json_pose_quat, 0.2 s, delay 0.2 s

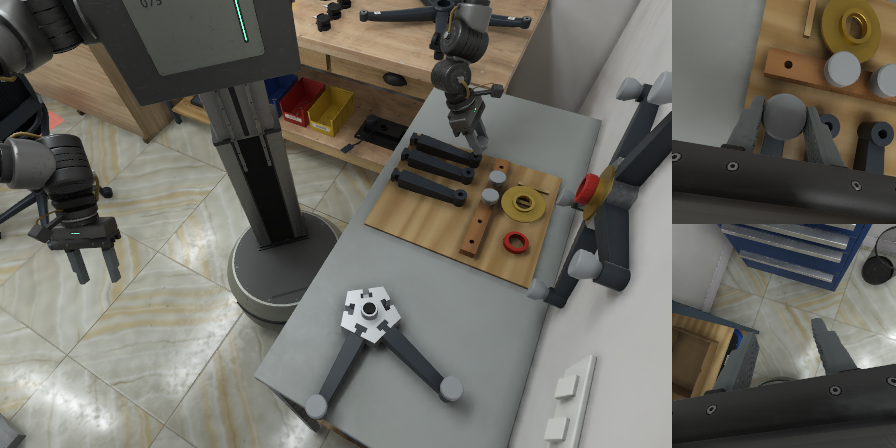R 413 -333 173, 55 -13 -82, -23 -97 0, 56. L 246 603 91, 37 40 -84, 73 -68 0, 40. Camera 896 90 884, -54 9 -83, 25 97 -7
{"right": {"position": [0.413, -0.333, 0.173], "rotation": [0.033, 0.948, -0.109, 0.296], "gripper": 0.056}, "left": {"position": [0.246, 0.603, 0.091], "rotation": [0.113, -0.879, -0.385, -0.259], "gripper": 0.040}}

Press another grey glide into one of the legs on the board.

{"right": {"position": [0.412, -0.333, 0.173]}, "left": {"position": [0.246, 0.603, 0.084], "rotation": [0.113, -0.879, -0.384, -0.260], "gripper": 0.029}}
